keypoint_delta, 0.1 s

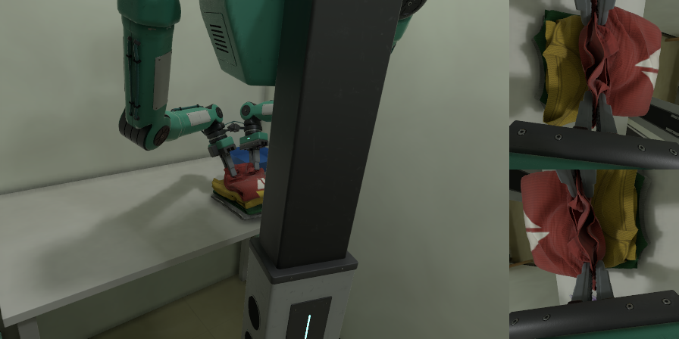R 45 497 1214, 13 85 -51, -63 46 62, 7. L -36 495 1140, 44 86 -25, 47 -46 -76, 7. Base. Camera 603, 3 38 92, 100 -9 0

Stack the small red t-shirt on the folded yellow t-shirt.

R498505500502500501501500500 L500505501502498497498502504 B500500500
